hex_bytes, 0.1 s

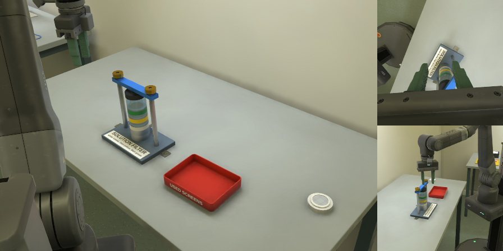R -300 406 966, -1 100 0, 20 0 98, 44. Camera 668, -2 55 84, 100 4 0

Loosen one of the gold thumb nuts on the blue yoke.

7568E77E1807804A0599D
